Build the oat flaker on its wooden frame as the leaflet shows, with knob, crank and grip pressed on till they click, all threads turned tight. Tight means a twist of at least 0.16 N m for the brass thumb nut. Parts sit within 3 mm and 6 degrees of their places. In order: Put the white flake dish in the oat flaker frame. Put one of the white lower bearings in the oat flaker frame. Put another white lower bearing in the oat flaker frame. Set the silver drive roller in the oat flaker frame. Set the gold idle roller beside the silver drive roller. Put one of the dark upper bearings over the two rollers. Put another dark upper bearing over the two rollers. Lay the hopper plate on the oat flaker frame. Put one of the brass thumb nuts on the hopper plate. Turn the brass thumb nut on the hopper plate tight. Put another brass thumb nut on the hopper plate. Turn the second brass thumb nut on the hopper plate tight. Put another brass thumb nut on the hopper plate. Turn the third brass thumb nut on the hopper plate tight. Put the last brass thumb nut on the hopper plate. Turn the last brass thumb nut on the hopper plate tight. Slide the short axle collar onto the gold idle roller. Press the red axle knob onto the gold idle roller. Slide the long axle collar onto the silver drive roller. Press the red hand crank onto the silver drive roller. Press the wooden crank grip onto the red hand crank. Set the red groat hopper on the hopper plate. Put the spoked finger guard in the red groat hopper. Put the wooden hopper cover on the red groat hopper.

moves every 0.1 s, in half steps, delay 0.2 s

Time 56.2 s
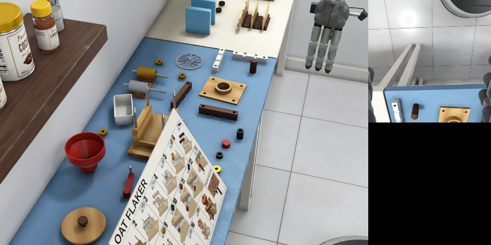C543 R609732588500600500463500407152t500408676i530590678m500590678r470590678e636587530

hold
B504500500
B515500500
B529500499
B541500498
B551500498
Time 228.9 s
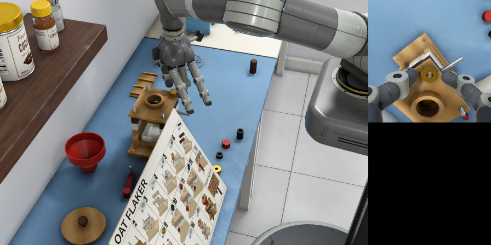C543 R490729542500600500556500417033t500471676i530625657m500527678r470625657e532620461

R508488490498444501500
R513494480497432499500
R522500472498426501500
R527506461497426502500
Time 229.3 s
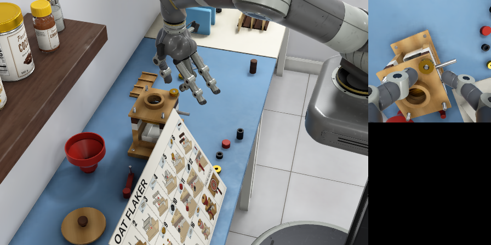C543 R492726539500600499584500445033t500471676i530625657m500527678r470625657e536611464

R531512456497426502500
R534518457498426501500
R536522456498426501500
R536526456497424502500
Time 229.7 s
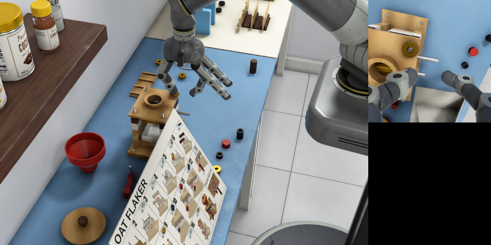C543 R498729531499600497600501500033t500471676i530625657m500527678r470625657e545601468

R537528457497426502500
R540528458499426503500
R540528458499426503500e522478517
R540526455499426503500
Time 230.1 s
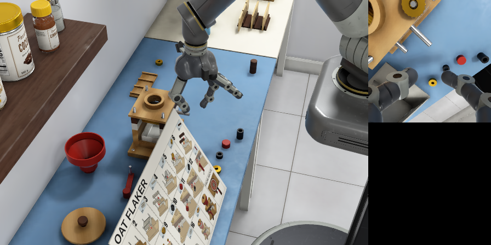C543 R507735521499600495583503555033t500471676i530625657m500527678r470625657e551593473

R540526458499426503500
R540524458499426503500
R541524457499426503500
R542524454499426503500
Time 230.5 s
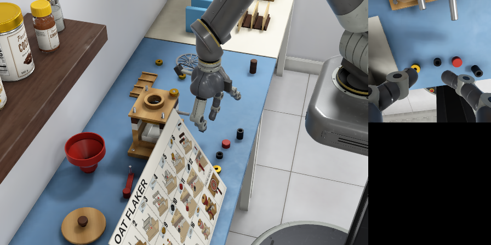C543 R515741511500600495539505592033t500471676i530625657m500527678r470624657e555589478

R540524455501426502500
R535526458501426502500
R523528466501426502500
R507530474501426502500
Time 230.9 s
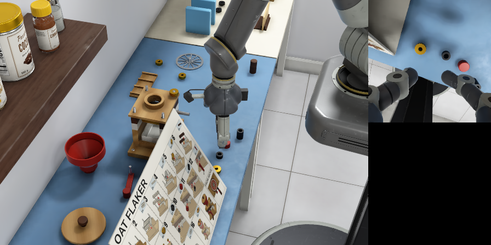C543 R524747502500600496482504598033t500471676i530625657m500527678r470624657e557587482

R490534485503428501500
R479538492504428502500
R479538497502428503500
R483532499501434502500
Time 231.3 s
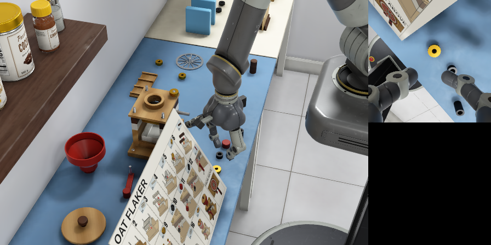C543 R523754498501600499432501573033t500471676i530625657m500527678r470624657e550591485

R491524501501448502500
R494516499501464502500
R500508500500482500500
R501502502
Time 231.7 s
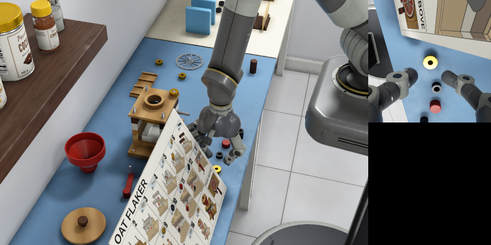C543 R520760497500600500408500540033t500471676i530625657m500527678r470624657e544595489

hold
hold
R498518497
R496536498498502501500
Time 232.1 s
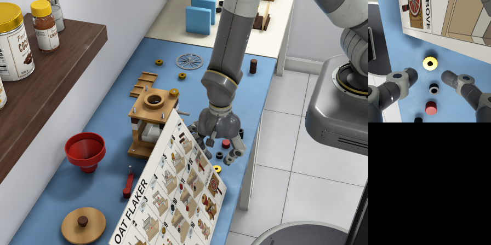C543 R520761497500600500407500538033t500471676i530625657m500527678r470624657e544595490

R494540499
R497532499
R502524499
R502520499
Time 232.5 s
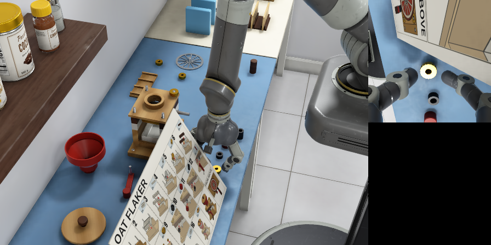C543 R519768497500600500408500538033t500471676i530625657m500527678r470624657e537602493

R500512500
hold
hold
hold
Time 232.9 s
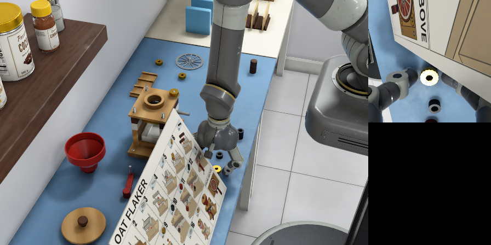C543 R520771497500600500408500538033t500471676i530625657m500527678r470624657e535604495

Rt500504500m500496500
hold
Rt500504500m500496500
Rt500504500m500496500
Rt500504500m500496500
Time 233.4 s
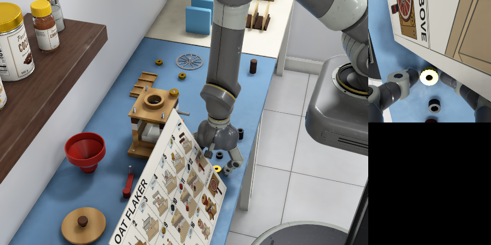C543 R520771497500600500408500538027t500474676i530625657m500524678r470624657e535604495

R498500501t500504500m500496500
Rt500504499i500499501m500493498r500499501
Rt500513495i500496503m500480492r500494505
Rt500521491i500492506m500467484r500493506
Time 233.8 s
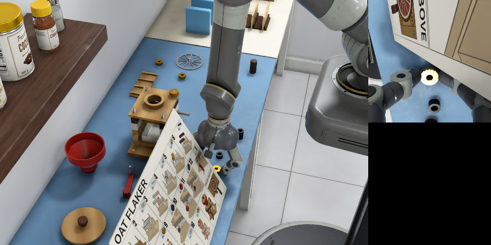C543 R520771497500600499408500538023t500476676i530625657m500522678r470624657e535604495

Rt500523490i500493506m500466483r500492506
Rt500519493i500492506m500472488r500492506
Rt500513495i500492506m500480492r500492506
Rt500510497i500492506m500484494r500492505
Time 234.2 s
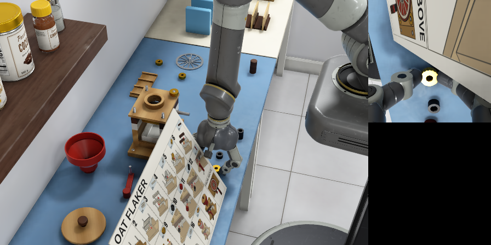C543 R519771497500600500408500538019t500478675i530617664m500520677r470615664e535604495

Ri500492505r500492505
Ri500492505r500492505
Rr500492505
Ri500494503r500492505
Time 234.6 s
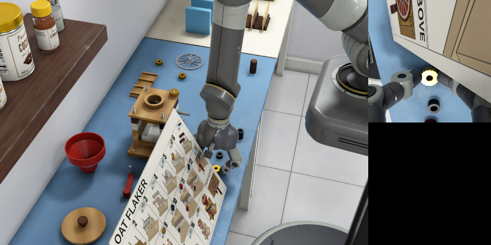C543 R519771497500600500408500538020t500477675i530605672m500520678r470605672e535604495

Ri500512492r500514491
Rr500514491
Ri500514491r500514491
Ri500511491r500511492
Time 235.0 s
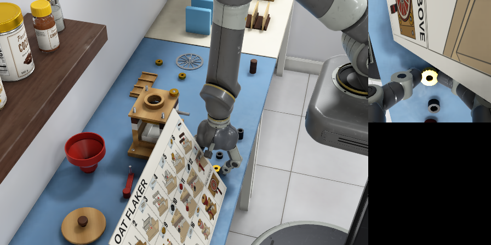C543 R519771497500600500408500538020t500477675i530612667m500520678r470611668e535604495

Ri500509492r500510492
Ri500508493
Rr500505495
hold
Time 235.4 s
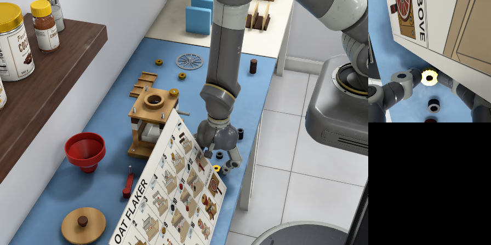C543 R519771497500600500408500538020t500477675i530624657m500520678r470623659e535604495

hold
hold
R502476499
R504450502500498500500
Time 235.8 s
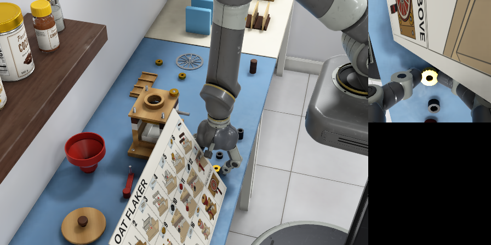C543 R519771497500600500408500538020t500477675i530626655m500520678r470622660e535604495

R512432511498484501500
R521422522497468499500
R522416534496458500500
R514412541495452503500
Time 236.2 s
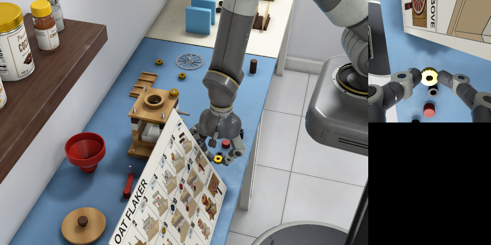C543 R522757499499600498404500527020t500477675i530626655m500520678r470621660e547592495

R496412545497452507500e590446526
R474416545500452507500
R449428542502450506500
R433440543503450505500
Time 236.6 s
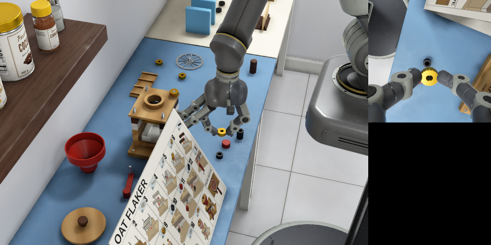C543 R521738509495600495401495490020t500477675i530626655m500520678r470621660e567580501

R417456541504446502500
R408472535504442500500
R404484524506438498500
R408492512508434497500
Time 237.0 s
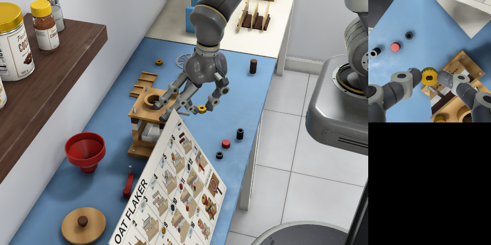C543 R504727517495600495413493450020t500477675i530626655m500520678r470621660e566581505

R419496500507434496500
R432500491505440497500
R450502489504452500500
R469504492503468501500
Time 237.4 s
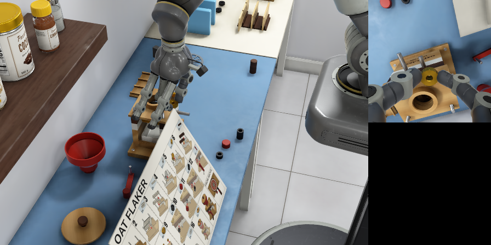C543 R486726518500600499448499415020t500477675i530626655m500520678r470621660e555587508

R488502496501484502500
R497500499
hold
hold
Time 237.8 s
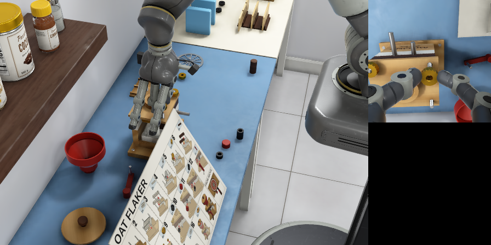C543 R482727517500600500462500408020t500477675i530626655m500520678r470621660e552589508

R502510499499500498500
R502520499
R502522499
R500516500
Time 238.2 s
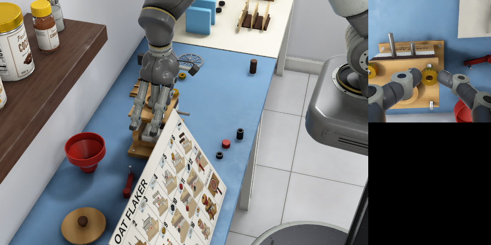C543 R482729517500600499462500408020t500477675i530626655m500520678r470621660e551590509

R500508500
hold
hold
hold
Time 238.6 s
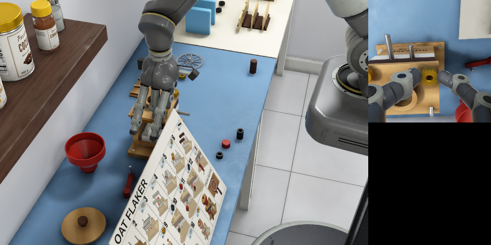C543 R482732517500600499462500408020t500477675i530626655m500520678r470621660e550591509

R503508501
R500514500
R500512500
hold
hold
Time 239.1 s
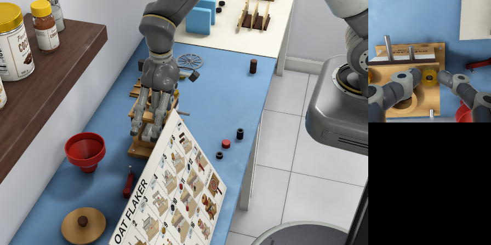C543 R482733517500600499462500408020t500477675i530626655m500520677r470621660e549592509

R498500501500550500500
R498496501498598501500
R498496501499614503500e499498458
R498498501499616503500
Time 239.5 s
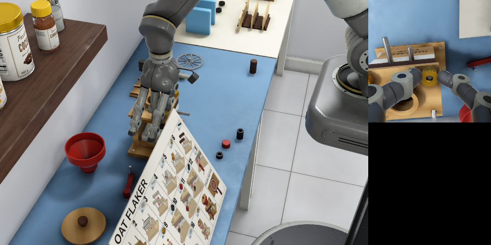C543 R482733517500600499439499420020t500477675i530626655m500520677r470621660e549591506

R498498501500614500500
R499498503500614500500
R499498503500614500500
R501498502500614500500
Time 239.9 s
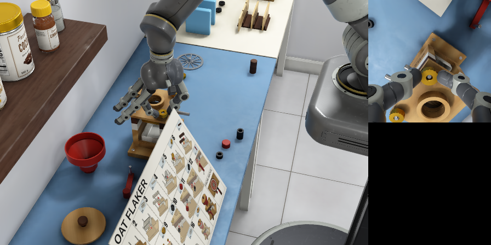C543 R482733517498600500400498507020t500477676i530626655m500520678r470621660e548592497

R501498502500614500500e492512446
R501498502502616499500
R501498502502614499500
R501500502500614500500
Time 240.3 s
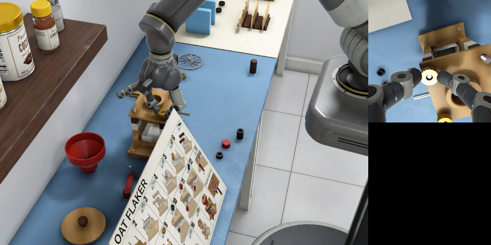C543 R482733517499600501434499575020t500477676i530626655m500520678r470621660e546594485

R501498502500614500500
R503498501502614499500
R503500501502614499500
R503498501500614500500
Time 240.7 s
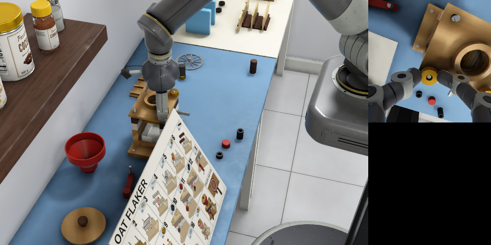C543 R482733517500600501516499599020t500477676i530626655m500520678r470621660e543599475

R503498501500614500500
R502500499500612500500
R502500499502612499500
R502498499500614500500
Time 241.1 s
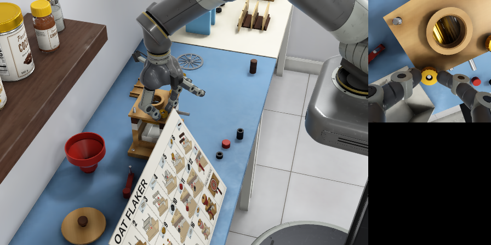C543 R482733517502600500587499550020t500477676i530626655m500520678r470621660e541606464

R500498500497614495500e482552457
R498500501493606493500
R498500501494564494500
R500498500496522498500
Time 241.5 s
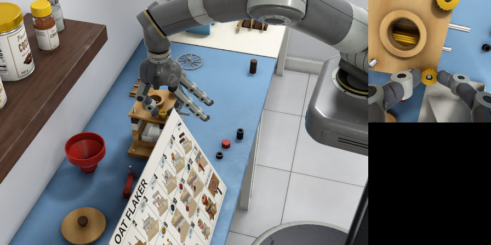C543 R482733517503600497594496466020t500477676i530626655m500520678r470621660e537617455

R500498500500502500500
hold
hold
Rt500508497m500487495r500504497
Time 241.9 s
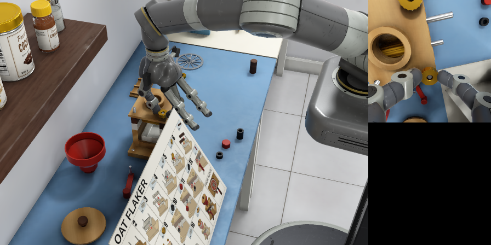C543 R482733517504600495585494448020t500477676i530626655m500521678r470621660e537619454

Rt500503499m500496498r500501499
Rt500499500m500501500r500499500
Rt500498500m500502500r500499501
Rt500496500m500503500
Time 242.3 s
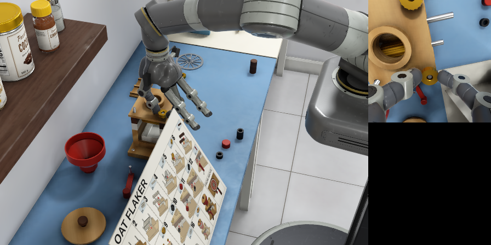C543 R482733517504600495586494449022t500477676i530626655m500522678r470623659e537618454

hold
Rr500499501
Ri500499501m500501500r500501499
R501500502500492500500t500499500m500501500
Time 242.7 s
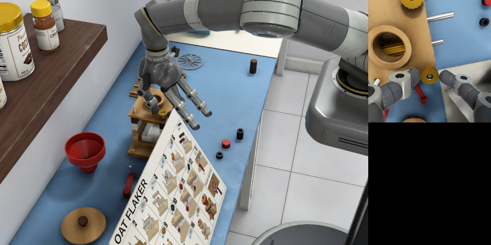C543 R482733517504600495586494449029t500473676i530626655m500525678r470622659e537618454

R502496499504452502500r500502498
R502494499507410507500i500499501
R502494499504390507500r500503497
R500496500502388503500r500504496
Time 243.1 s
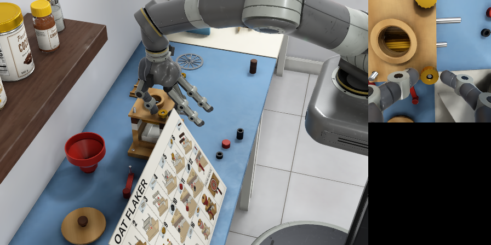C543 R482733517503600499598497483030t500472676i530625656m500526678r470622660e539613456

R498500501500388500500
R500500500500388500500
R502498499500388500500
R502498499500388500500
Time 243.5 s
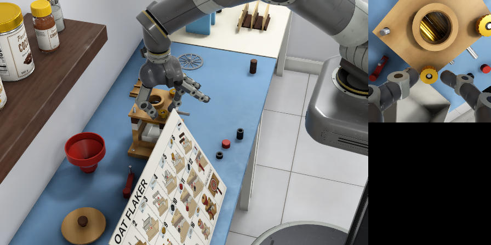C543 R482732517501600501577498564030t500472676i530625657m500526678r470622660e542604467

R500498500500388500500r500503497
R500500500500388500500
R500500500500388500500
R500498500500388500500
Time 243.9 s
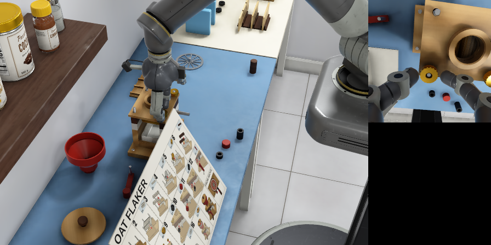C543 R482732517500600502501498600030t500472676i530625657m500526678r470621660e545597478

R500498500500390500500r500503497
R500500500500390500500e508488542
R501500502499388498500
R500500500499388498500r500503497
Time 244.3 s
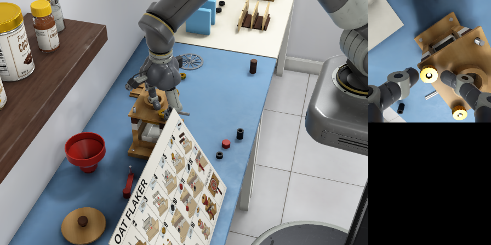C543 R482732517498600502424498566030t500472676i530625657m500526678r470620661e547593489

R500500500500388500500
R500498500500388500500r500503497
R503498501500388500500r500503497
R501500502499390498500r500506494
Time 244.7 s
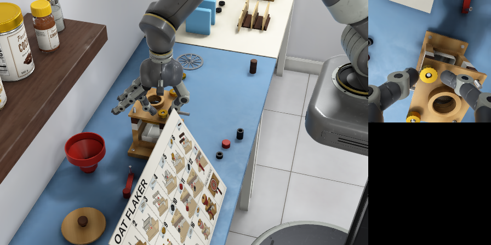C543 R482732517498600500401498484030t500472676i530625657m500526678r470618663e549591499

R500500500499388498500e502500537
R500500500497390499500
R500504500493398500500
R499506503489406498500
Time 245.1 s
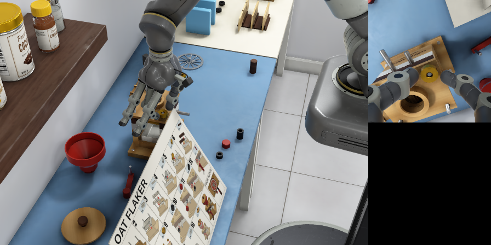C543 R482732517499600498448498415030t500472676i530625657m500526678r470619662e549591508

R498506504491432496500
R498502501494468499500
hold
hold
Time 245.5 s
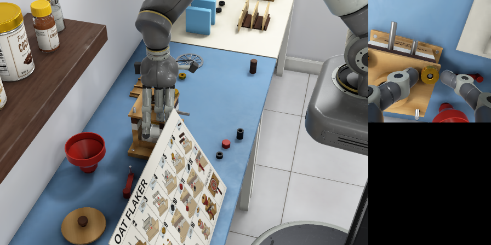C543 R482733517503600493496493400030t500472676i530625657m500526678r470619662e548593516

hold
Rt500505500m500495500
hold
R500500500m500495500
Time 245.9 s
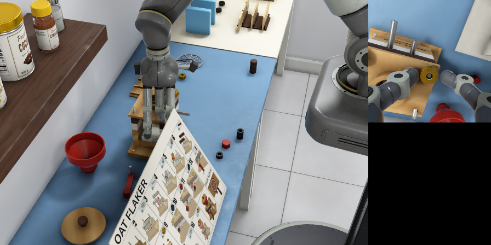C543 R482733517503600493496493400029t500473676i530625657m500525678r470619662e548593516

Rt500499500m500495500
Rt500505498i500499501m500492497r500505495
Rt500514495i500496503m500479491r500502498
Rt500523491i500492506m500467484r500498501
Rt500524489i500492506m500465482r500495504
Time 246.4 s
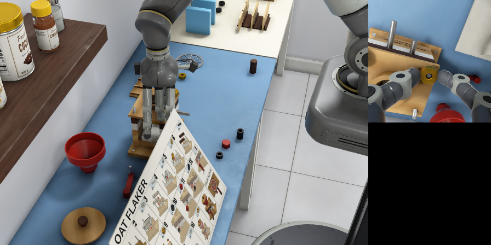C543 R482733517503600493496493400020t500476675i530622660m500520678r470617663e548593516

Rt500524490i500492506m500465482r500495504
Ri500492506r500497502
Ri500492505r500498502
Ri500492505r500498501
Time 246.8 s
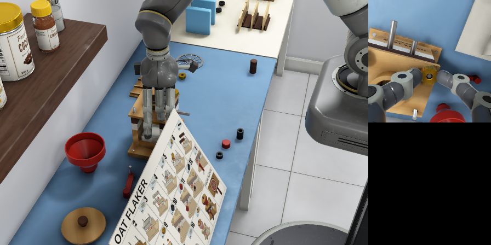C543 R482733517503600493496493400019t500478675i530613666m500520677r470611669e548593516

Ri500492505r500498501
Ri500492505
Ri500492505
Ri500493504
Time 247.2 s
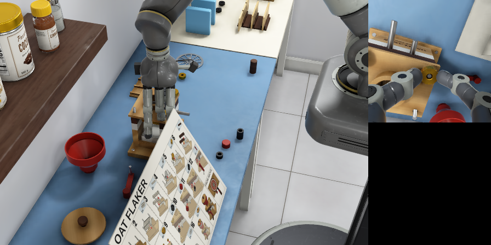C543 R482733517503600493496493400019t500478675i530603672m500520677r470604673e548593516

hold
hold
Ri500513492r500506496
Ri500514492
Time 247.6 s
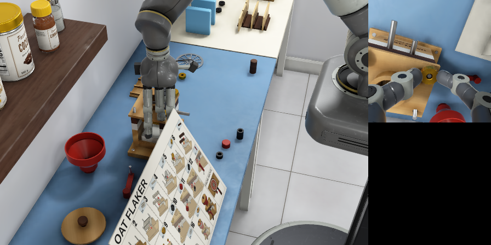C543 R482733517503600493496493400019t500478675i530597676m500520677r470603674e548593516

Ri500514491
Ri500513491r500506496
Ri500513490
Ri500512490r500506496
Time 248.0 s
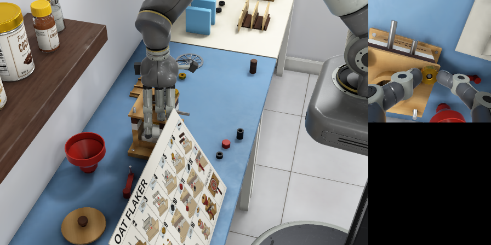C543 R482733517503600492496493400019t500478675i530613666m500520677r470605672e548593516

Ri500508493
Rr500506496
hold
hold
